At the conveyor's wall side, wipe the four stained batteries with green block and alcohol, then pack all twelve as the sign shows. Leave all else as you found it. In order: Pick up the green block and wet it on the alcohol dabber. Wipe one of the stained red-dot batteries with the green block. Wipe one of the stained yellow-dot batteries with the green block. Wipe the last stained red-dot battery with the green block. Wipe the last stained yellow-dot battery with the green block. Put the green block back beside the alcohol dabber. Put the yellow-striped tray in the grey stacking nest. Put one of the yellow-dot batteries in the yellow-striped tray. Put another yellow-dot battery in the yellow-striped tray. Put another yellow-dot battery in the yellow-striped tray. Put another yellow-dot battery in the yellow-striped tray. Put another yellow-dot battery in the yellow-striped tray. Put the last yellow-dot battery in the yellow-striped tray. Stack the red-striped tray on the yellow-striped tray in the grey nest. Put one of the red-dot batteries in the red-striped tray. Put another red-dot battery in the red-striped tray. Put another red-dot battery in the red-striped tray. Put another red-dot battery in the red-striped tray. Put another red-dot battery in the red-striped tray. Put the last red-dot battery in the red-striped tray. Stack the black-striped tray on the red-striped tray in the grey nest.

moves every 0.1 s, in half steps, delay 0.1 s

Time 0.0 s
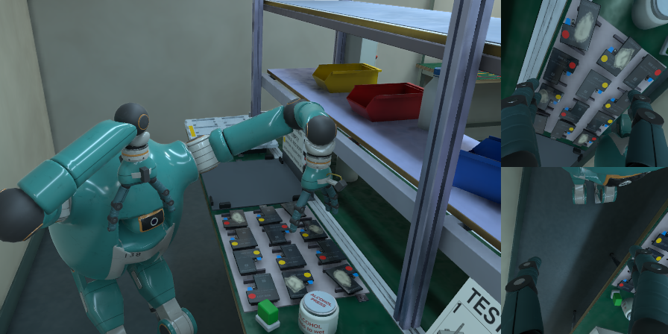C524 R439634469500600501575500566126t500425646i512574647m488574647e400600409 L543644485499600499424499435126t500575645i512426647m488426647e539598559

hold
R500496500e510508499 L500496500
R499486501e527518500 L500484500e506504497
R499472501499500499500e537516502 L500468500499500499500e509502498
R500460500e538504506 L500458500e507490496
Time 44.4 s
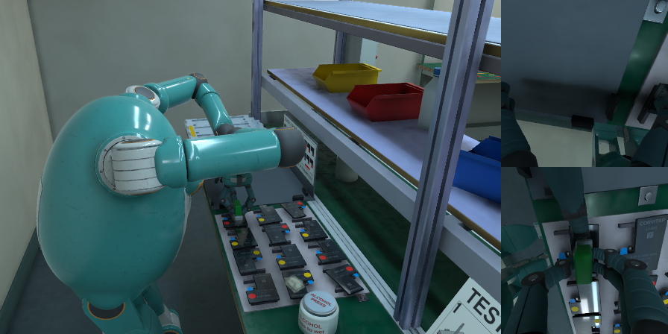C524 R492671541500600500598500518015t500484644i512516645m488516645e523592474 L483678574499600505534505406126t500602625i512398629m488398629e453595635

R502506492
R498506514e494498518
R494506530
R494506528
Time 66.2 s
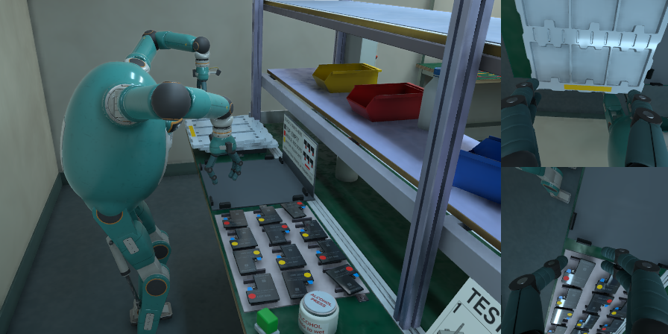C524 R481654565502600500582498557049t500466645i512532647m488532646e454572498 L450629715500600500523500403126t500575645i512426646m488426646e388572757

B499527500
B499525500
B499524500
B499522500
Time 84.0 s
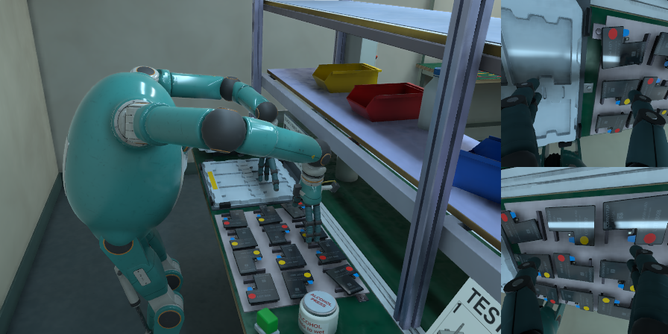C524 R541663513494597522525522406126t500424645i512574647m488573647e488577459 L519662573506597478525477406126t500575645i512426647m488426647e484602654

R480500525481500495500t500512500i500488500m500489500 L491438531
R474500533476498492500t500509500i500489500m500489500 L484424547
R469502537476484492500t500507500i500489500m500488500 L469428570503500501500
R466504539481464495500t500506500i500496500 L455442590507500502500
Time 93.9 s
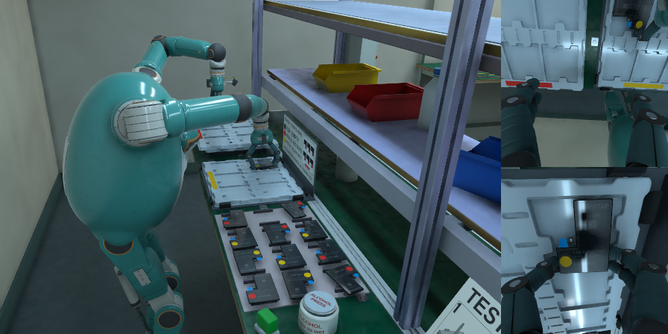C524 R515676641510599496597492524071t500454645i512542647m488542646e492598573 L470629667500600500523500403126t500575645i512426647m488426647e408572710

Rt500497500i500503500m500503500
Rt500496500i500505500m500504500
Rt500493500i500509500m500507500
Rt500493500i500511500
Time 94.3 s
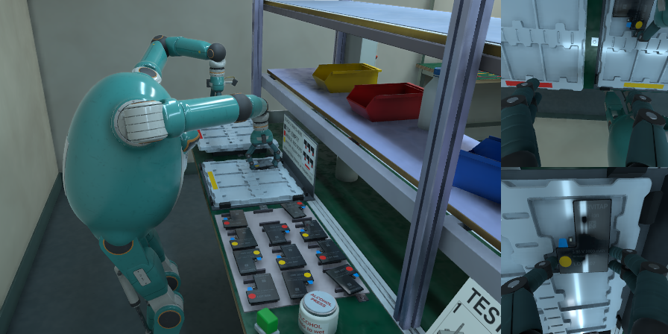C524 R515676641510599496597492524076t500451645i512543646m488546646e492598573 L470629667500600500523500403126t500575645i512426647m488426647e408572710

Rt500493500i500512500
R502504499t500494500i500508499m500502500
R500504500i500501500
Ri500497500
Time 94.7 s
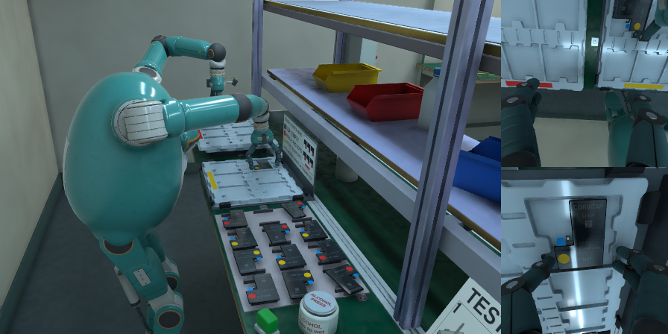C524 R515676641510599496597491524089t500446645i512554646m488550646e492598573 L470629667500600500523500403126t500575645i512426647m488426647e408572710

hold
R497492499501498502500
R497474499503498507500
R502456489504500511500t500497500
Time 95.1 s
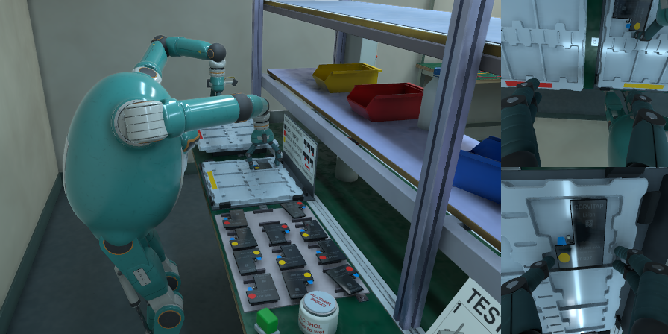C524 R515674641508600497597493525088t500446645i512552647m488551647e493598572 L470629667500600500523500403126t500575645i512426647m488426647e409572710

R509448473505500513500t500501500
R518462440504500511500t500503500e556462427
R527484404t500504500e566462398
R532498381e564470381
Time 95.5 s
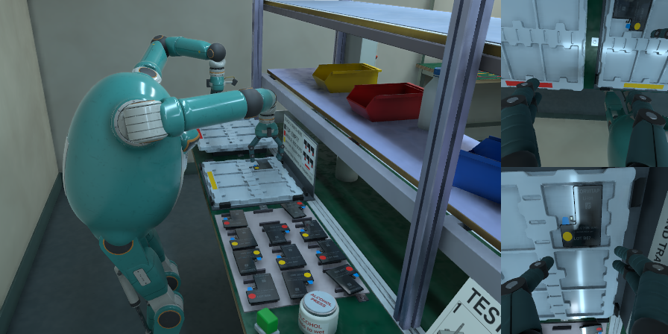C524 R517666632500600500597500525088t500446645i512551647m488551647e501591563 L470629667500600500523500403126t500575645i512426647m488426647e408572710

R533500374e552478377
R531504375e538484381
R534502376e526484383
R531502375499502503500e518486386
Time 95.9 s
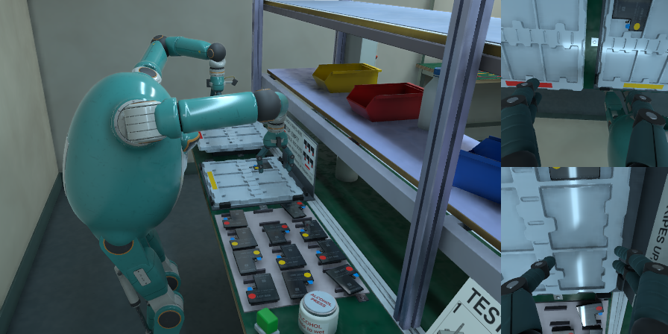C524 R525665606501600500597499525086t500447645i512551647m488551647e512585537 L470629667500600500523500403126t500575645i512426647m488426647e408572710

R532500376e508488388
R534500376e501488390
R534500376e492488394
R532504376
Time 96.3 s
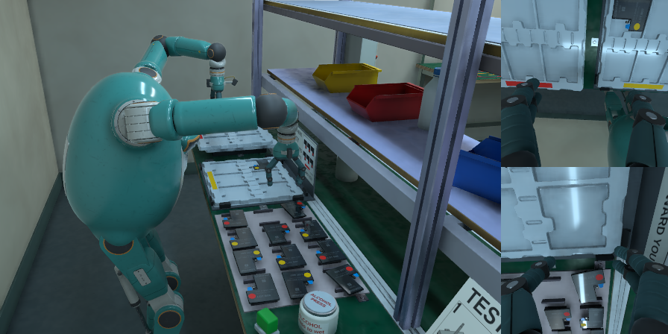C524 R533666579500600500597500524086t500447645i512551647m488551647e514582512 L470629667500600500523500403126t500575645i512426647m488426647e408572710

R535498378
R534500376498502501500
R534500376e467492414
R532500376e463490420
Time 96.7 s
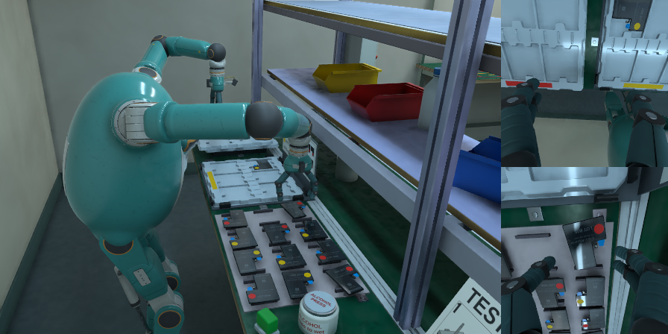C524 R540666552500600500597500523086t500447645i512551647m488551647e510582490 L470629667500600500523500403126t500575645i512426647m488426647e408572710

R533500378e463494426
R531502385e466498438
R528500399e468498450
R522504429
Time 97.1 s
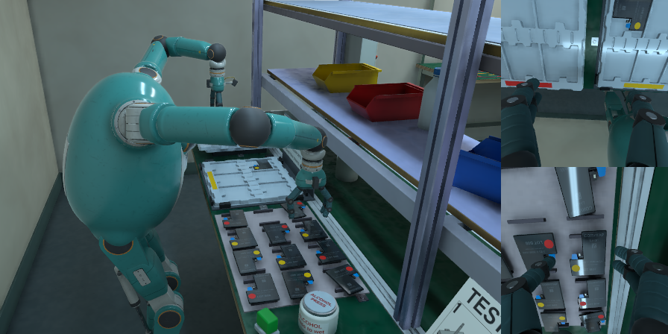C524 R547666527500600500597500523086t500447645i512551647m488551647e502580474 L470629667500600500523500403126t500575645i512426647m488426647e409572710

R512518459500502500500
R506516483
hold
hold
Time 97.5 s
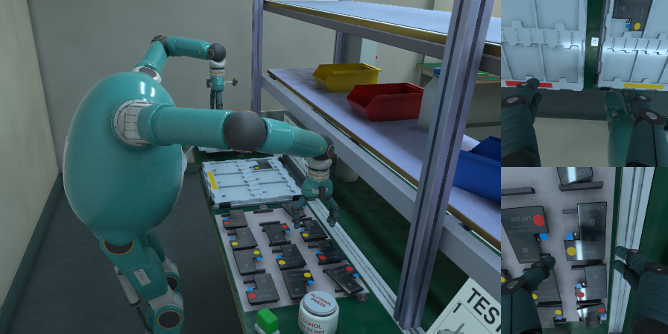C524 R550668519500600500597500522086t500447645i512551647m488551647e499581470 L470629667500600500523500403126t500575645i512426647m488426647e408572710

hold
hold
R501514502502498499500
R501528502501496497500
R501532502
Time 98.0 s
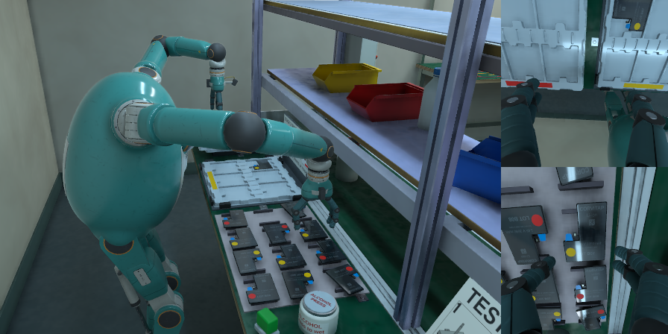C524 R550670519501600501597499523086t500447645i512551647m488551647e499582470 L470629667500600500523500403126t500575645i512426647m488426647e408572710

R500530500501498497500
R500528500
R498524501
R501512502
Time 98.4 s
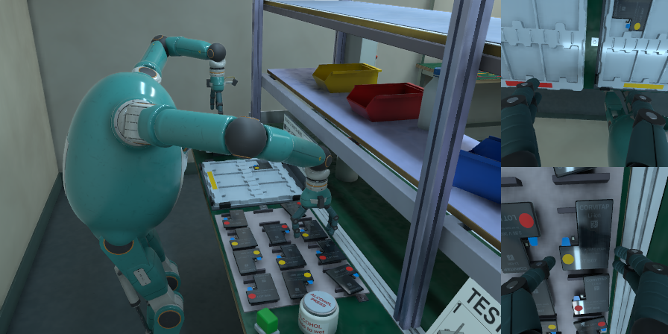C524 R550676519502600501597498524086t500447645i512551647m488551647e500585470 L470629667500600500523500403126t500575645i512426647m488426647e408572710

hold
hold
R499500498
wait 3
Rt500504500i500495500m500495500
hold
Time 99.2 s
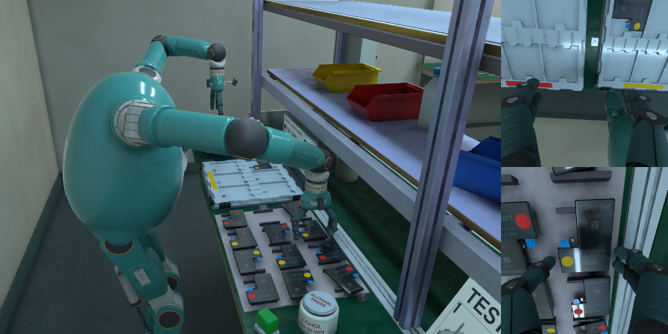C524 R550677519502600501597498524086t500448645i512551647m488551647e500586470 L470629667500600500523500403126t500575645i512426647m488426647e408572710

Rt500504500i500495500m500495500
Rt500503500i500495500m500495500
Ri500495500m500495500
Rt500502500i500495500m500495500
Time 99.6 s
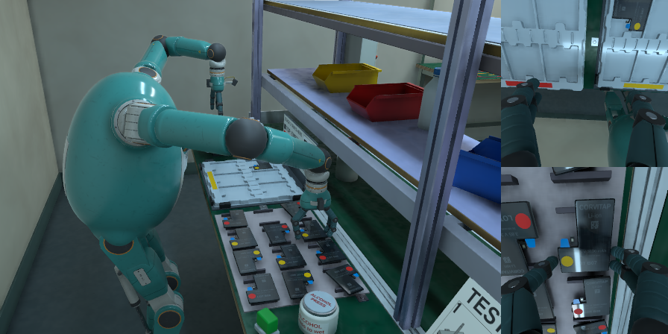C524 R550677519502600501597498524076t500452645i512545647m488545646e500586470 L470629667500600500523500403126t500575645i512426647m488426647e408572710

Rt500503500i500495500m500495500
Rt500499500i500495500m500495500
Rt500502500i500498500m500498500
Rt500507500i500497500m500497500
Rt500511500i500495500m500495500
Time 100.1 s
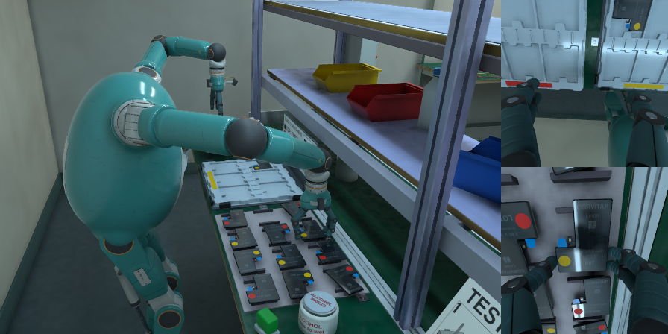C524 R550677519502600501597498524072t500453645i512542647m488541647e500586470 L470629667500600500523500403126t500575645i512426647m488426647e408572710

hold
Rt500511499i500492499m500492499
hold
hold
Rt500510500
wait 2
R500492500
R500476500
R498462505
R491454516
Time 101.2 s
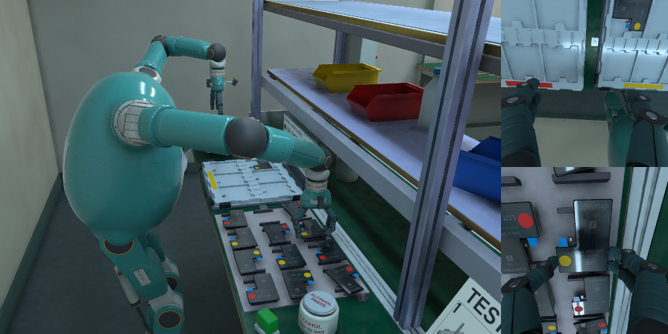C524 R550675519502600501597498524070t500453645i512541646m488541646e499585470 L470629667500600500523500403126t500575645i512426647m488426647e408572710

R477464535e503476507
R462482562
R448496582
R442498595
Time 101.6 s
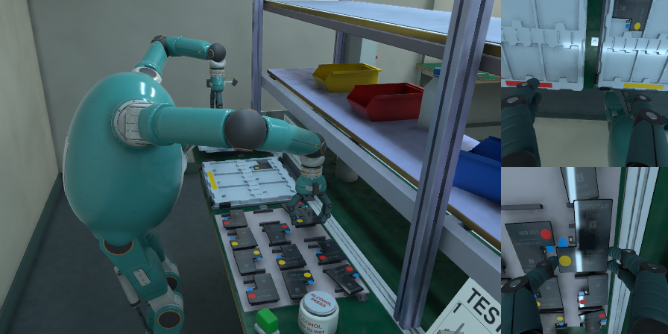C524 R545668526502600501597498524070t500453645i512541646m488541646e500581471 L470629667500600500523500403126t500575645i512426647m488426647e409572710

R437500599
R435500600e531498559
R436500602501500502500e532496567
R438500601e530500574
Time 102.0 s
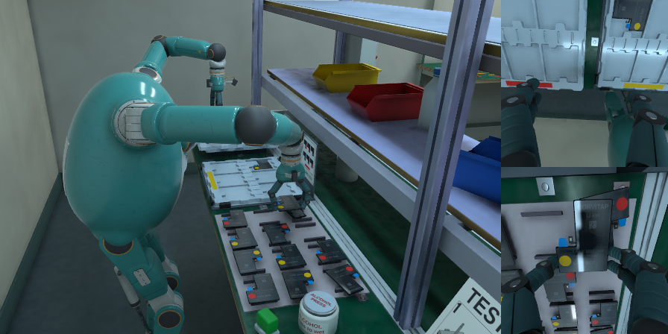C524 R532668547502600501597498524070t500453645i512541646m488541646e506581481 L470629667500600500523500403126t500575645i512426647m488426647e408572710

R437500599
R437500599
R437502599
R440500600e518504598
